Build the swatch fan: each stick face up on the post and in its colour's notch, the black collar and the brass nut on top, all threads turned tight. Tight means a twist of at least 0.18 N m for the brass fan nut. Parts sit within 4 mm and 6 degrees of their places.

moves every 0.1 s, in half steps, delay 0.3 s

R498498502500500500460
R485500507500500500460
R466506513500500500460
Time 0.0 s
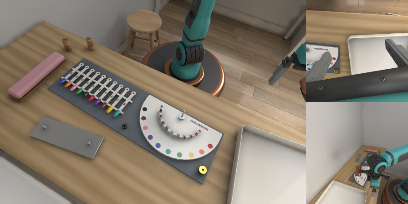C556 R608606339500600500598500480110

R435514522
R404520532496502501500
R379526539493504504460
R366528544489506504460
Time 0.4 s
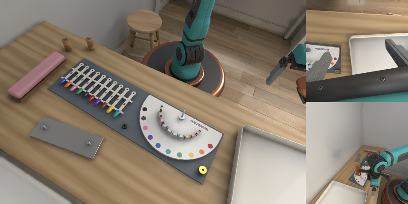C556 R606607340500600500598500480110

R361530546487508505460
R357532546483510508470
R355532546482510509500
R355532547482510510500
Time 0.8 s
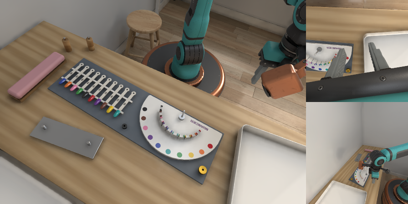C556 R588611345499600497597500478036

R358532548482510509500
R357532547480512510500
R357532547481512511500
R356532547480512510500
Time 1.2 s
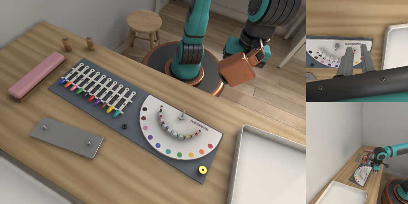C556 R566616352495599488596501472017

R357532547481510510500
R356532547482510508500
R357530548480512510500
R356530548482512510500
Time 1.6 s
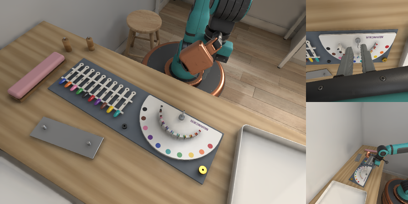C556 R544621359491597478594501466017

R357532548481512511500
R357532548482512509500
R356532547481512511500
R356532548481512509500
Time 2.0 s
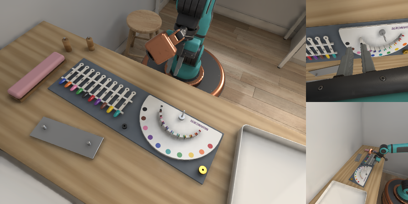C556 R522627366486594469592501461017

R354532548482512510500
R355532548482512510500
R355538545482512511500
R357546540484512510500
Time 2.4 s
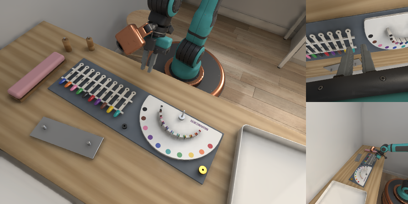C556 R500632373480590461590501455017

R368560529485510509500
R383576514490508507500
R412582500
R443574488
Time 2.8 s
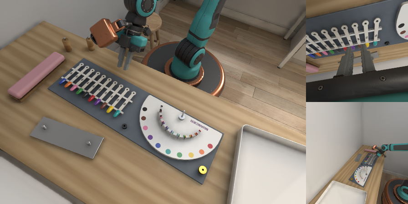C556 R478638379474585454587500450017

R468554486
hold
hold
R500502500
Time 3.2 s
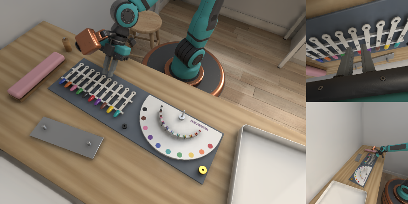C556 R464650379471583452585500448017

hold
hold
hold
hold
hold
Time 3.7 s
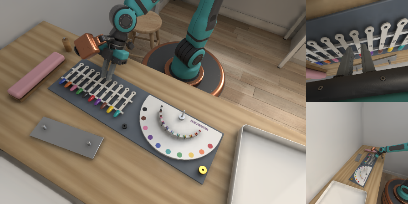C556 R463653378470582452585500448017

R503496502
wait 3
R500500500
R497512493498500499500
R492526486
R491532485
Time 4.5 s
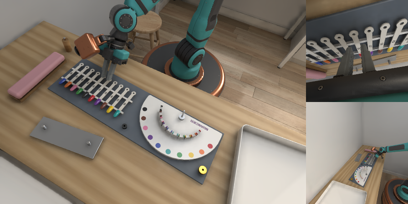C556 R463653378470582452585500448017

R491530487
R497520493
R499512497
hold
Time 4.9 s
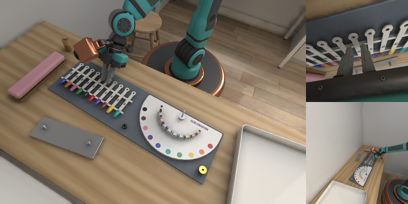C556 R462657376471582451585500448017

hold
hold
R502498501499500502491
hold
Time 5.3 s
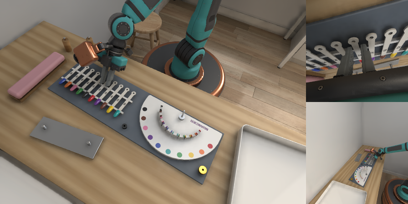C556 R461659375471582451585499448017

hold
hold
hold
hold
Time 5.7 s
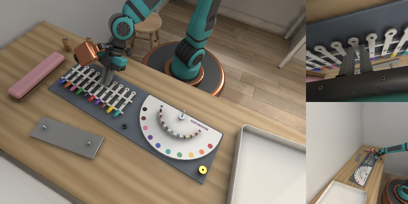C556 R461659375470582451585500448011

R502478501
R504454500500498500500
R516422493500488500500
R533404485500478500500
R555406471500466500500
R573420461500458500500
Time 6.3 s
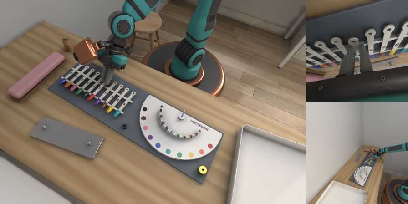C556 R462656375470582451586500448011

R590442451498452499500
R602460445498450499500
R607476442499450499500
R609486442499450499500
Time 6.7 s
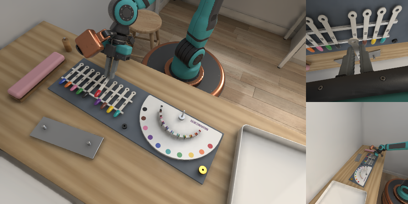C556 R470642371479582447593501464011

R611494444499450498500
R611498443499448498500
R614498445499448498500
R611498445499448498500
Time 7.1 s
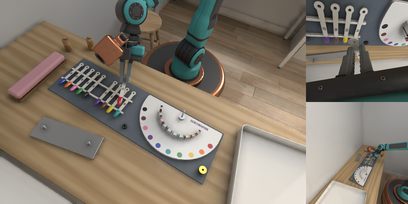C556 R486639362494582444599501489011

R612498447498450496500
R611500448499450496500
R612500448499450496500
R612500448500450498500
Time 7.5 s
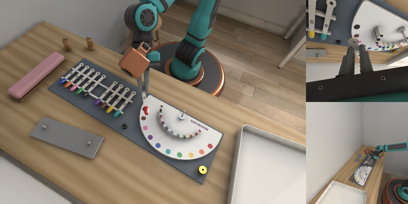C556 R503638353509582444599501517011

R611498450498448498500
R609498450498450498500
R611502449498456498500
R608508448500464498500
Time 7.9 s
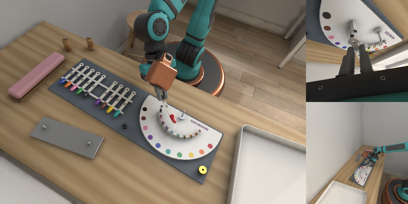C556 R518639346522582448592500539011

R591518456500476498500
R563524467
R535520483
R516512494
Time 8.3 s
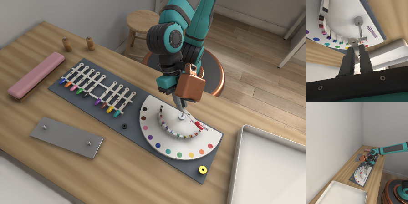C556 R536639337535582455579500562011

hold
hold
hold
hold
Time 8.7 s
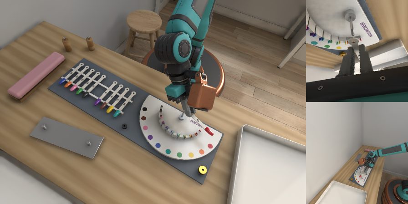C556 R542642334537582457576499565011

R502502500
R502506499
R502510499
R502512500
R501512502
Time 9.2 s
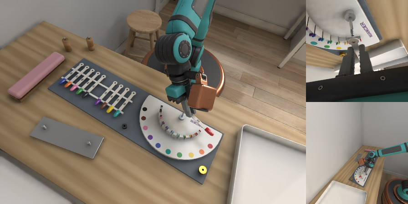C556 R542643334537582457576499565011

R501512502
R501512502
R501510502
hold
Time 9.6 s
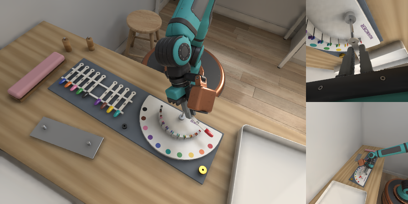C556 R543644333537582457576499565011

hold
R500500500
hold
hold
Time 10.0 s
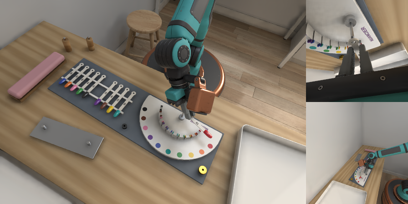C556 R543646334537582457576499565011

hold
R502508500
R502520500
R502530500
R502534500
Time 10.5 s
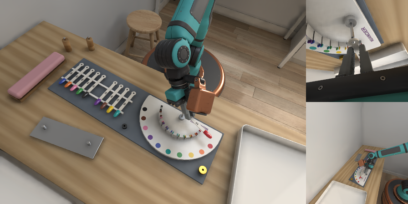C556 R543647334537582457576499565011

R502536500
R502536500
R502528500
R502520500500500500510
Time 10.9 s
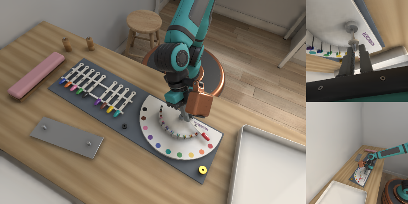C556 R542651334537582457576499565011

R502510500500500500505
hold
hold
hold
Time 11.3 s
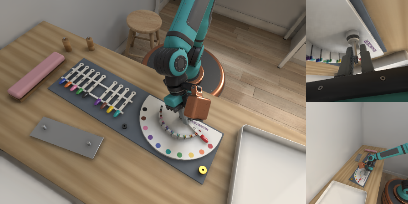C556 R543655333537582457576499565014

hold
R500476502
R497450503
R487420509498504500500
R472404520498510500500
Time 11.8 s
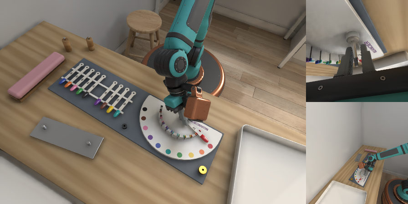C556 R543656333537582457576499565016

R441416541500522500500
R408440561500532500500
R385468575500542500500
R374486582500546502500
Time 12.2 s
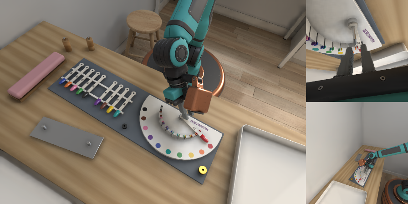C556 R540645335536582455578499563016

R369494584500548502500
R367498586500548502500
R367500586500548502500
R366500587500550502500
